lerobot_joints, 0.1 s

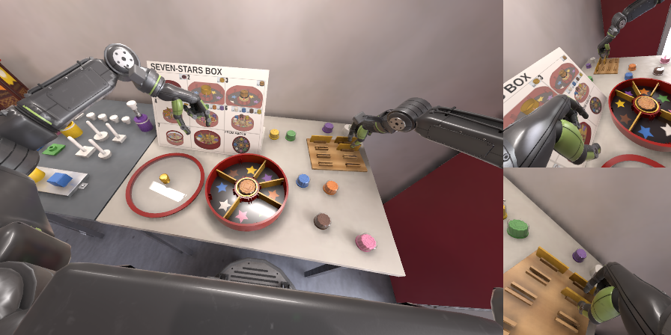R joints 97 55 -110 88 71 -44 40, 595 -319 54, 0 0 -100, 100 6 0, 8, tips 15 31 124, 15 63 125, 7 43 74, -10 40 66, -21 40 59. L joints 83 58 -73 87 117 -72 -19, 495 224 159, -26 -23 -94, -63 78 -1, 33, tips 15 -14 124, 15 -80 125, 6 -43 74, -10 -40 66, -22 -39 60. Torso joints 365. Base. Camera 96 8 506, 59 7 -80, 11 -99 0
{"right_j1.pos": 97.0, "right_j2.pos": 55.4, "right_j3.pos": -110.2, "right_j4.pos": 87.6, "right_j5.pos": 71.2, "right_j6.pos": -44.3, "right_j7.pos": 39.8, "right_grip.pos": 8, "right_thumb_x.pos": 15.2, "right_thumb_y.pos": 30.7, "right_thumb_z.pos": 124.2, "right_index_x.pos": 15.2, "right_index_y.pos": 63.3, "right_index_z.pos": 125.5, "right_middle_x.pos": 6.7, "right_middle_y.pos": 43.4, "right_middle_z.pos": 73.7, "right_ring_x.pos": -9.8, "right_ring_y.pos": 40.4, "right_ring_z.pos": 66.1, "right_little_x.pos": -21.1, "right_little_y.pos": 39.5, "right_little_z.pos": 59.4, "left_j1.pos": 82.9, "left_j2.pos": 57.6, "left_j3.pos": -73.4, "left_j4.pos": 86.7, "left_j5.pos": 116.7, "left_j6.pos": -71.6, "left_j7.pos": -18.5, "left_grip.pos": 34, "left_thumb_x.pos": 15.0, "left_thumb_y.pos": -13.5, "left_thumb_z.pos": 124.3, "left_index_x.pos": 15.1, "left_index_y.pos": -79.7, "left_index_z.pos": 125.4, "left_middle_x.pos": 6.2, "left_middle_y.pos": -43.5, "left_middle_z.pos": 74.0, "left_ring_x.pos": -9.7, "left_ring_y.pos": -40.1, "left_ring_z.pos": 66.0, "left_little_x.pos": -21.7, "left_little_y.pos": -39.4, "left_little_z.pos": 59.6, "t1.pos": 365.5, "forward.pos": 0.0, "left.pos": 0.0, "turn_left.pos": 0.0}

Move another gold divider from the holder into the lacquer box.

{"right_j1.pos": 95.4, "right_j2.pos": 55.2, "right_j3.pos": -110.3, "right_j4.pos": 87.2, "right_j5.pos": 69.7, "right_j6.pos": -43.0, "right_j7.pos": 40.8, "right_grip.pos": 2, "right_thumb_x.pos": 15.2, "right_thumb_y.pos": 34.7, "right_thumb_z.pos": 124.2, "right_index_x.pos": 16.2, "right_index_y.pos": 58.4, "right_index_z.pos": 125.5, "right_middle_x.pos": 6.6, "right_middle_y.pos": 43.1, "right_middle_z.pos": 73.4, "right_ring_x.pos": -9.8, "right_ring_y.pos": 40.3, "right_ring_z.pos": 65.5, "right_little_x.pos": -20.9, "right_little_y.pos": 39.5, "right_little_z.pos": 59.5, "left_j1.pos": 82.9, "left_j2.pos": 57.6, "left_j3.pos": -73.4, "left_j4.pos": 86.8, "left_j5.pos": 116.7, "left_j6.pos": -71.5, "left_j7.pos": -18.5, "left_grip.pos": 35, "left_thumb_x.pos": 15.1, "left_thumb_y.pos": -13.1, "left_thumb_z.pos": 124.3, "left_index_x.pos": 15.1, "left_index_y.pos": -79.9, "left_index_z.pos": 125.4, "left_middle_x.pos": 6.2, "left_middle_y.pos": -43.5, "left_middle_z.pos": 73.4, "left_ring_x.pos": -9.7, "left_ring_y.pos": -40.0, "left_ring_z.pos": 65.3, "left_little_x.pos": -21.6, "left_little_y.pos": -39.4, "left_little_z.pos": 59.7, "t1.pos": 365.5, "forward.pos": -0.1, "left.pos": -0.1, "turn_left.pos": 0.0}
